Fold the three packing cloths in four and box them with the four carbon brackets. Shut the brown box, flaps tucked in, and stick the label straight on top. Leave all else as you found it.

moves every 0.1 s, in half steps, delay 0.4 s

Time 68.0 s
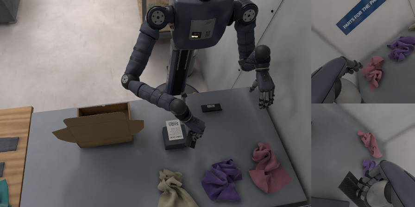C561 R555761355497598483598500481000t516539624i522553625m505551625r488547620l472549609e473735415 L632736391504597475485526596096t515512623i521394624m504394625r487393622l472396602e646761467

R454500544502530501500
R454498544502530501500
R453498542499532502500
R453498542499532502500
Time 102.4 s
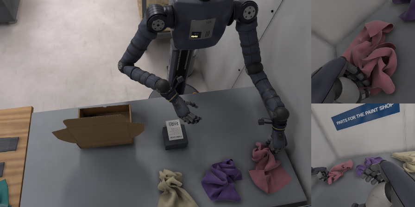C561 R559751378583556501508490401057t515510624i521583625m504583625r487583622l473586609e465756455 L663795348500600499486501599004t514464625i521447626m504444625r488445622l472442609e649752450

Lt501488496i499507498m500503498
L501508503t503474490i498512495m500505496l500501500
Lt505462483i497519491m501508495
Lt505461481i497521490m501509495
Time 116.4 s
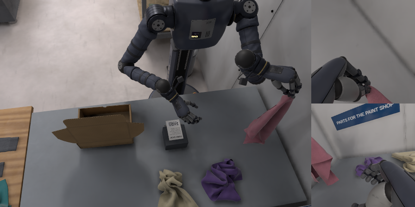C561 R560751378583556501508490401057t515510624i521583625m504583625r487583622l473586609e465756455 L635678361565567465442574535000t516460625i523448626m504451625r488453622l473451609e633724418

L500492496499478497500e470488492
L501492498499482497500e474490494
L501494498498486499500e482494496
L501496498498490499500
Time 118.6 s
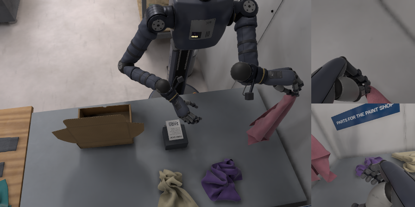C561 R560751378583556501508490401057t515510624i521583625m504583625r487583622l473586609e465756455 L635675360575564484437577514000t516460625i523448626m504451625r488453622l473451609e621719414

R555512487504516495500t500501500i500496500m500497500r500497500
R558512486503518495500t500503500m500495500
R559512489503518495500t500501500i499500500m500499500
R559514489504518495500t501511498i500496499m500498499e573514506
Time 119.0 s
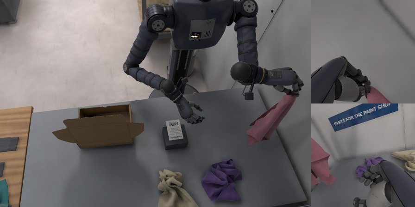C561 R565752376584555497502491400034t515522624i521571626m504571625r487571622l473573609e474761456 L635675360575564484437577514000t516460625i523448626m504451625r488453622l473451609e621719414

R560512487505518494500t500502500i500498500m500499500e555506493
R558512486504520493500t500507499i500495500m500497500e551502491
R557512488504522493500t499496501i500501501m500500501e555502493
R558512491503520495500i500502500e550500489
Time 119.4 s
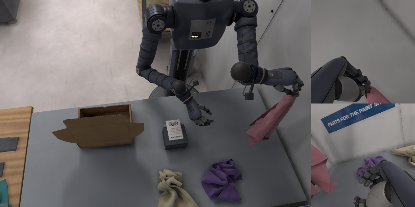C561 R578755373585551488490494401029t515524624i521568625m504568625r487568622l472570609e492767459 L635675360575564484437577514000t516460625i523448626m504451625r488453622l473451609e621719414

R560510491502516496500e545496482
R562510492501512498500e540492473
R561510494500510500500e535490468
R560510496500510500500e535488466
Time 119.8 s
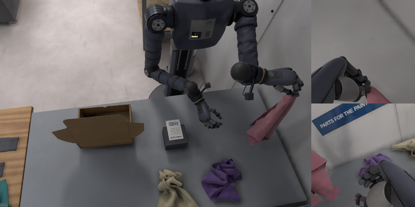C561 R590757369585548478475499403020t515530623i521565625m504567625r487568622l472570609e503768457 L635675360575564484437577514000t516460625i523448626m504451625r488453622l473451609e621719414

R559508498500510500500e535486464
R555506500500510500500e535486468
R547506499500508500500e533486474
R536504500502506501500e526488479
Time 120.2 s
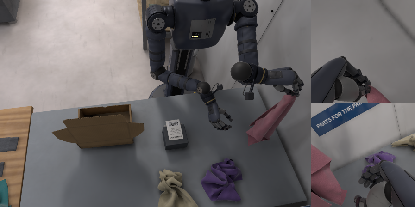C561 R603760367583547470466500406026t515526624i521567625m504568626r487568622l472570609e512767452 L635675360575564484437577514000t516460625i523448626m504451625r488453622l473451609e621719414

R524504501502504501500e517490484
Re509496491
hold
R500500500
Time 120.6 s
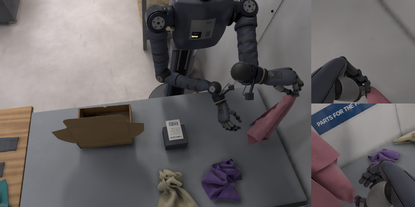C561 R615761367581546464459500409026t515526624i521567625m504568626r487568622l472570609e520764445 L635675360575564484437577514000t516460625i523448626m504451625r488453622l473451609e621719414

hold
hold
R504500500e499496493
R509500500e500494487
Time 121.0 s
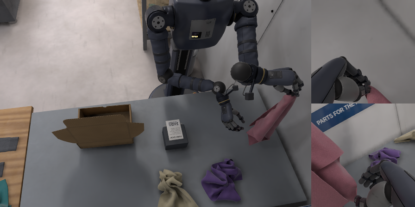C561 R618762367580547463458500409026t515526624i521567625m504568626r487568622l472570609e522763443 L635675360575564484437577514000t516460625i523448626m504451625r488453622l473451609e621719414

R515500501e504492482
R521500503e509490482
R527502504e511486477
R531502504e514484471
R531502504e515482469
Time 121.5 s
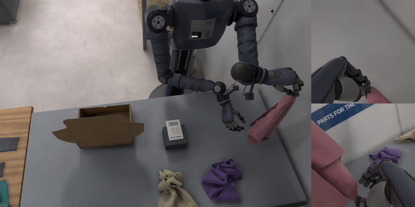C561 R619762366580547463458500409026t515526624i521567625m504568626r487568622l472570609e522762442 L635675360575564484437577514000t516460625i523448626m504451625r488453622l473451609e621719414

R531500504e515480469
R531500504e516478468
R530500503499500502500e517476470
R528502502e518480477
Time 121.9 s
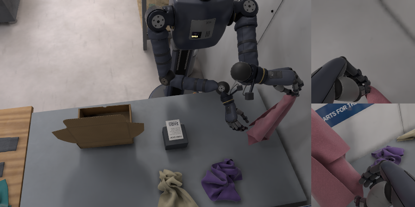C561 R624762367580547463458500409026t515526624i521567625m504568626r487568622l472570609e524759437 L635675360575564484437577514000t516460625i523448626m504451625r488453622l473451609e621719414

R523500502e517484484
R519500503e511486486
R513500502e507488486
Re504494493
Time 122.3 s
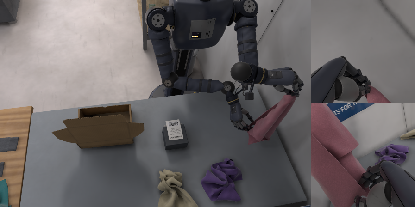C561 R631762368580547462457500410026t515526624i521567625m504568626r487568622l472570609e528755431 L635675360575564484437577514000t516460625i523448626m504451625r488453622l473451609e621719414

hold
hold
L499500502
hold
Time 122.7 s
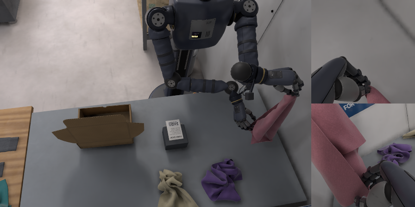C561 R635763368580547462458500409026t515526624i521567625m504568626r487568622l472570609e531751427 L635675360575564484437577514000t516460625i523448626m504451625r488453622l473451609e621719414

hold
hold
hold
hold
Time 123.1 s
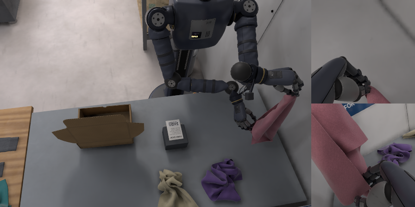C561 R635763368580547462458500409026t515526624i521567625m504568626r487568622l472570609e531751427 L635675360575564484437577514000t516460625i523448626m504451625r488453622l473451609e621719414

hold
hold
hold
hold
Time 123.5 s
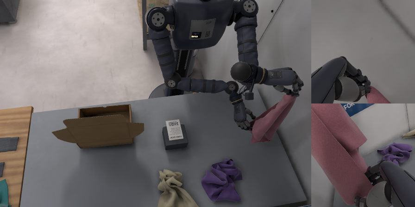C561 R635763368580547462458500409026t515526624i521567625m504568626r487568622l472570609e531751427 L635675360575564484437577514000t516460625i523448626m504451625r488453622l473451609e621719414

hold
hold
hold
hold
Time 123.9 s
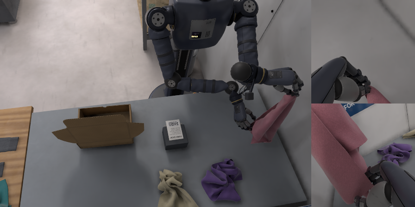C561 R635763368580547462458500409026t515526624i521567625m504568626r487568622l472570609e531751427 L635675360575564484437577514000t516460625i523448626m504451625r488453622l473451609e621719414

hold
Rt500505500i500496500m500495500r500495500l500495500
hold
Rt500505500i500496500m500494500r500495500l500495500
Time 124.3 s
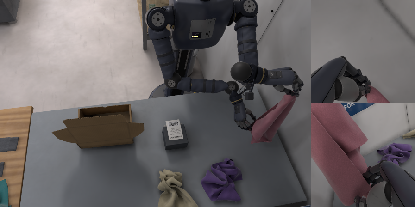C561 R635763368580547462458500409026t515526624i521567625m504568626r487568622l472570609e531751427 L635675360575564484437577514000t516460625i523448626m504451625r488453622l473451609e621719414

Rt500504500i500495500m500494500r500495500l500495500
Rt500504500m500494500r500495500l500495500
Rt500504500i500495500m500494500r500495500l500495500
Rt500504500i500495500m500494500r500495500l500495500
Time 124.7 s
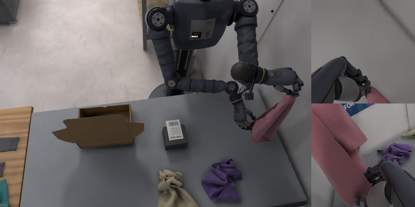C561 R635763368580547462458500409020t515530624i521564625m504564626r487564622l472567609e531751427 L635675360575564484437577514000t516460625i523448626m504451625r488453622l473451609e621719414

Rt500504500i500495500m500494500r500495500l500495500
Rt500504500i500495500m500494499r500494500l500495500
Rt500504500i500495500m500494499r500494500l500495500
Rt500505500i500495500m500495500r500494500l500495500
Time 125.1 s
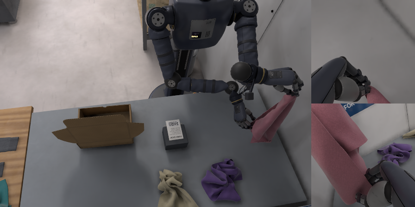C561 R635763368580547462458500409009t515534624i521559625m504557626r487558622l472561609e531751427 L635675360575564484437577514000t516460625i523448626m504451625r488453622l473451609e621719414

Rt500505500i500494499r500495500l501495500
Rt500507499i500494498l501496500
Rt500507498m500497498
Rt501520492i499489496m500493496
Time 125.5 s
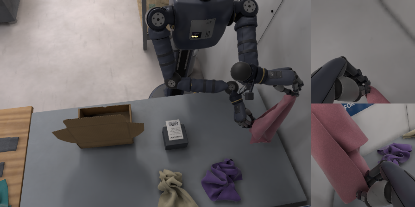C561 R635763368580547462458500409000t515538625i521554626m504550625r487552622l472554609e531751427 L635675360575564484437577514000t516460625i523448626m504451625r488453622l473451609e621719414

Rt503531485i498482492m501490494
Rt504536481i497479490m501489494
hold
hold
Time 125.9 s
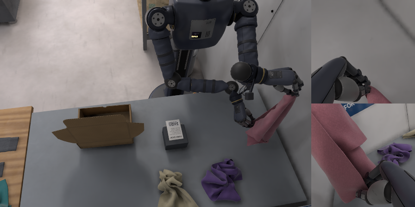C561 R635763368580547462458500409000t515538626i522552626m504549627r487547622l473549609e531751427 L635675360575564484437577514000t516460625i523448626m504451625r488453622l473451609e621719414

R500500500
hold
hold
hold
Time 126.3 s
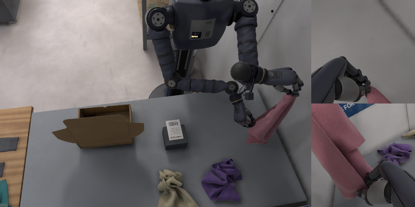C561 R635763368580547462458500409000t517541625i522551626m508548626r487547622l473549609e531751427 L635675360575564484437577514000t516460625i523448626m504451625r488453622l473451609e621719414

hold
hold
hold
hold
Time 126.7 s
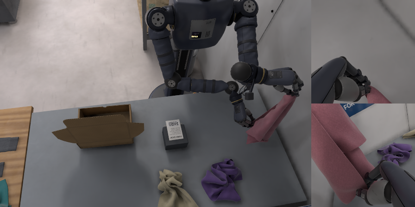C561 R635763368580547462458500409000t517541625i522551626m508548626r487547622l473549609e531751427 L635675360575564484437577514000t516460625i523448626m504451625r488453622l473451609e621719414

hold
hold
hold
hold
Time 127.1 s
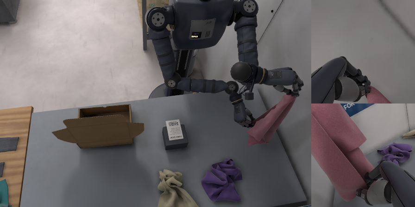C561 R635763368580547462458500409000t517541625i522551626m508548626r487547622l473549609e531751427 L635675360575564484437577514000t516460625i523448626m504451625r488453622l473451609e621719414

hold
hold
hold
hold
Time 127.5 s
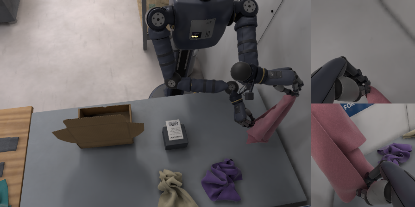C561 R635763368580547462458500409000t517541625i522551626m508548626r487547622l473549609e531751427 L635675360575564484437577514000t516460625i523448626m504451625r488453622l473451609e621719414

hold
hold
hold
hold
